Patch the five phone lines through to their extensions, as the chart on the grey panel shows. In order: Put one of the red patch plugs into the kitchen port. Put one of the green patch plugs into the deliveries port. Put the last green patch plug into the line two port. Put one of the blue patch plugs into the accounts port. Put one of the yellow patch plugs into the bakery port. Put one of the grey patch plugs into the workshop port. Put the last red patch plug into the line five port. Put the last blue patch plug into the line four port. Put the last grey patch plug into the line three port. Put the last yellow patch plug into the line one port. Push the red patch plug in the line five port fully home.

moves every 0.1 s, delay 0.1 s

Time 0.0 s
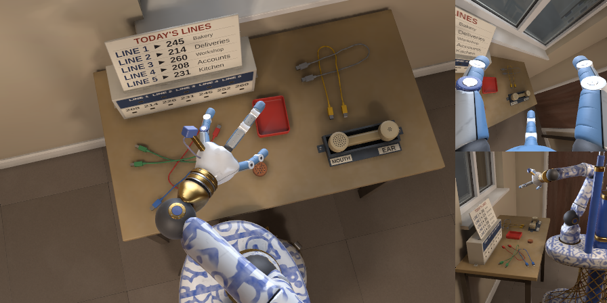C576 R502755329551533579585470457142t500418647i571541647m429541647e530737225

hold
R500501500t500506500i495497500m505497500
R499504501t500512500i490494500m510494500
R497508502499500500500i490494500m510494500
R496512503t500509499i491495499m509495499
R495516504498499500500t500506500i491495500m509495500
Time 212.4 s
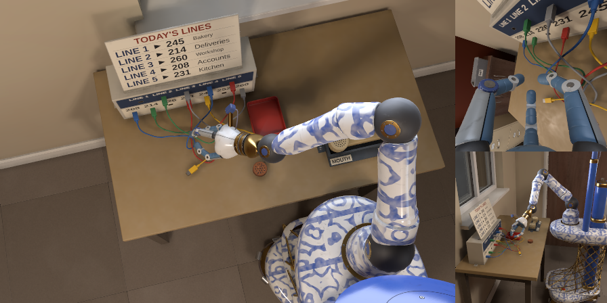C576 R474849346420558518557582488027t500478647i519511647m481511647e588762337

R510528487499468498500
R508533490500471499500
R505534493500474499500
R502531494500479499500
R499526495500484499500
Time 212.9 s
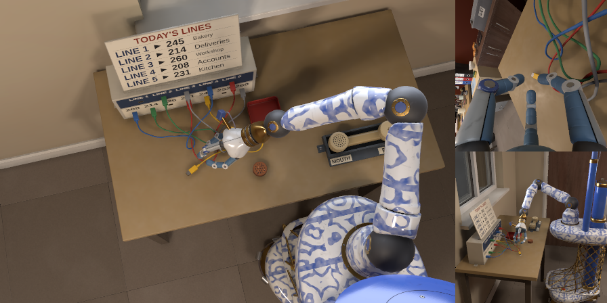C576 R478866339424560475557580520027t500478647i519511647m481511647e595788350

R498518497500490499500
R498511498500495500500
R499505499500498500500
hold
hold
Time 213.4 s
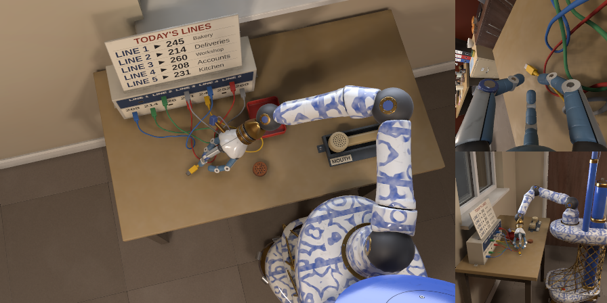C576 R477873337429561464554580528027t500478647i519511647m481511647e593795352

hold
R496500499500497500500
R491501497500494500500e491510502
R487503496500492500500
R485503496500491500500
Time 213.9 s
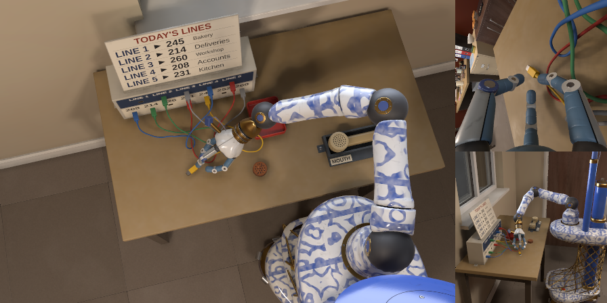C576 R474874336432561459552579532027t500478647i519511647m481511647e589798352

R486502496500492500500
R489502497500494500500
hold
R499500500
hold
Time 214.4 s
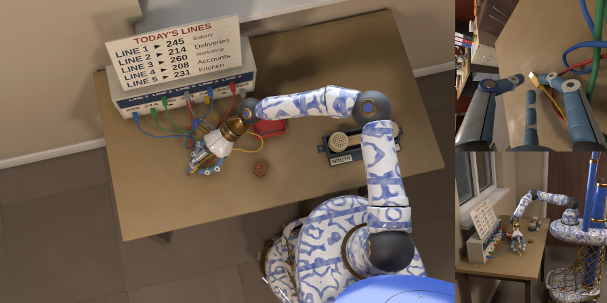C576 R469875335436561453549580536027t500478647i519511647m481511647e583802353

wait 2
R500501500
hold
R499502500
R499504499
R499504499
R499504499
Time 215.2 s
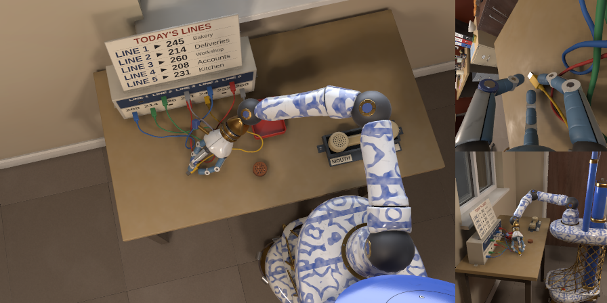C576 R469876334436561453549580536027t500478647i519511647m481511647e582803353

R499504499
R499504499
R500503500
R500500500
hold
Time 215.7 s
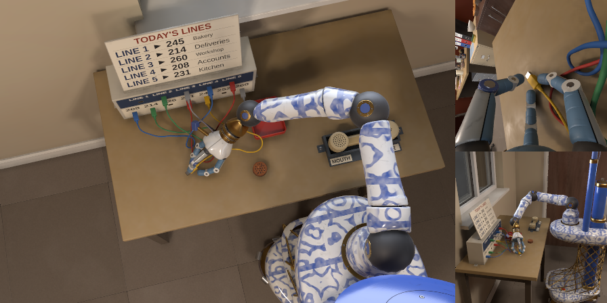C576 R469878334436561453549580536027t500478647i519510647m481510646e582803353

Ri500501500
hold
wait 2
R499499499i500501500
R498499499t500503500i497500500m502499500
R497500499t500505500i495498500m504498500
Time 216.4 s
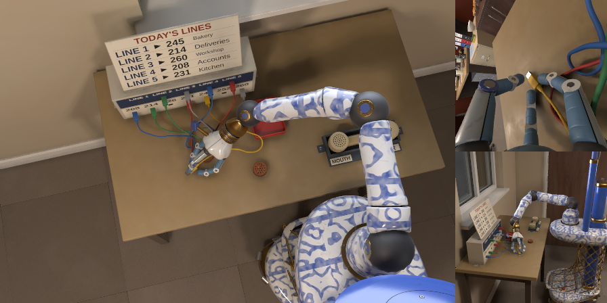C576 R468877334436561453549579536027t500479647i519511647m482511647e581803353

R498501499t500505500
R499502499500501500500t500505500i496497500m504497500
R500502500t500505500i496497500m504497500
R500501500t500505500i495497500m505497500
R500501500t500505500i500501500m500501500
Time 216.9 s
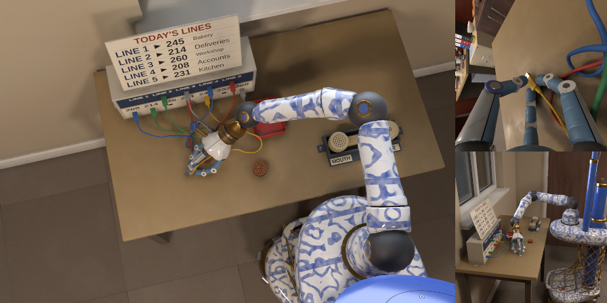C576 R467878334436561454549579536014t500487647i514507647m486507647e581804353

R500501500t500505500i500501499
Rt500505500m500502499
Rt500505500
Rt500505500
Rt500503498i495498498m505499498
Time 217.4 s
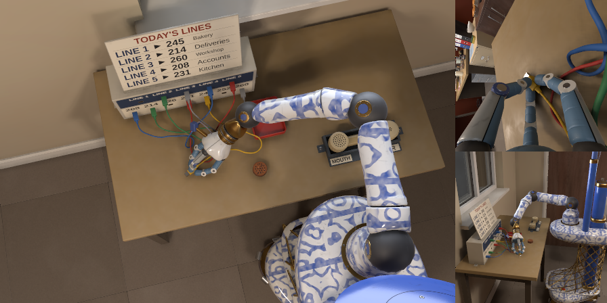C576 R467878334435561454549580536010t500493647i515507647m486507646e581804353

Rt500508495i487494494m513494494
Rt500506496i491496496m509496496
Ri491496496m509496496
Rt500506497i490496496m510496496
Rt500507496i489495495m511495495
Rt500508496i488494494m512494494
Rt500509495i487494493m513494493
Rt500510495i486493492m514493492
Ri485493492m515493492
R500498500t500511494i484492491m516492491
R501494501500501499500t500511493i483492490m517492490
R502489502500503500500t500512493i482491489m518491489
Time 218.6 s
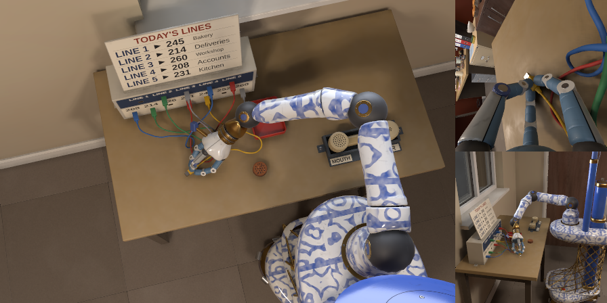C576 R468878334436561454549579536006t500496645i513506646m487506646e581802353

R501483503500505500500t500512493i481491489m519491489
R499476504500508500500t500512493i480490488m520490488
R496471505499512501500t500513492i479489487m521489487
R493468508499517501500
R488468510500522501500
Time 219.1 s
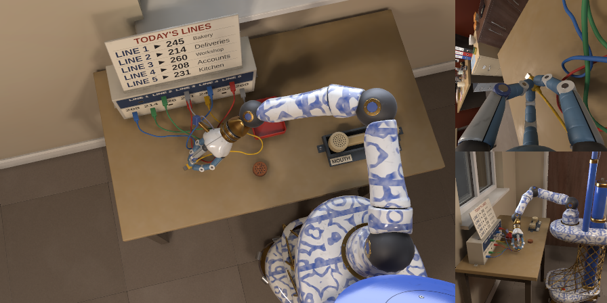C576 R466866337428560465554580526005t500497645i513506646m488506646e584789350

R485471509500525502500
R483477508499527502500
R482483509499528501500
R482489509500528501500
R482494509501528501500
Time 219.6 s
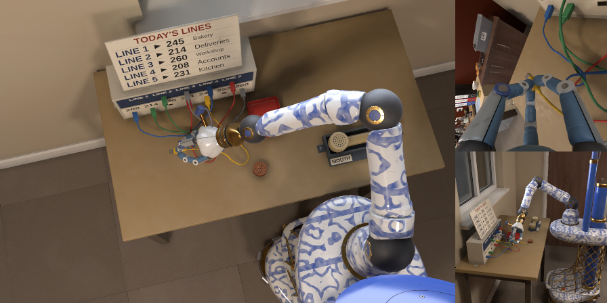C576 R457853343419559503559581497005t500497645i513506646m488506646e573767338

R482498510501529501500e451474460
R481499509501529501500
R480498509501529501500
R481498510502530501500
R480498510502530501500
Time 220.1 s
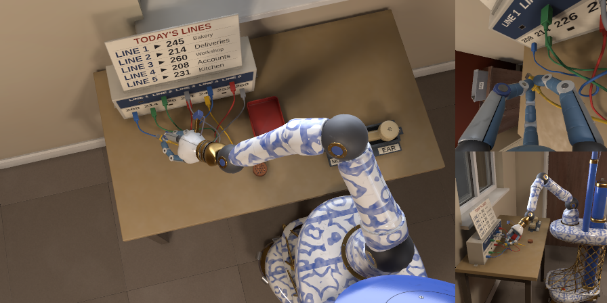C576 R448852351431556545546583468005t500497645i513506646m488506646e547759318

R479498510501529500500
R479498510501528500500
R480498511501527500500
R481499512501525500500
R484501513501520500500
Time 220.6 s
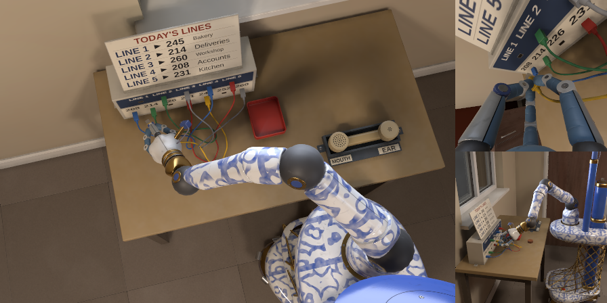C576 R438850358463555575523584451005t500497645i513506646m488506646e527771308

R487502514501515500500
R491502513501511500500
R494502509501506500500
R497502505501503500500
R499500502
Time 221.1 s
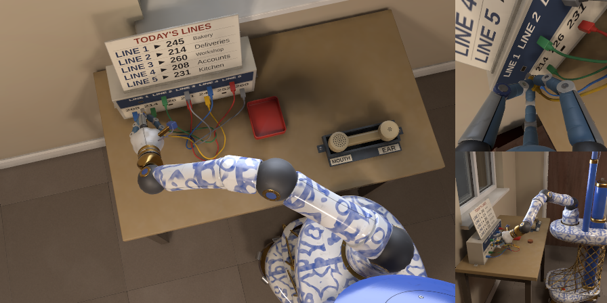C576 R434851365482554582512584447005t500497645i513505646m488506646e519784306

R500500501
hold
R500500500
hold
R499500501
R499500503499501500500
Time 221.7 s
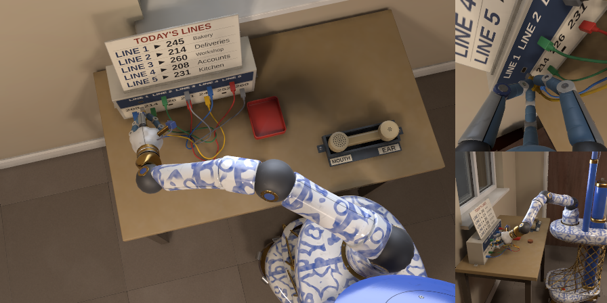C576 R434851365482553583512584448005t500497645i513505646m488506646e519784306

R498500504
R498499505499501500500i478490486
R498499505499501500500
R499500505499501499500
R499500505
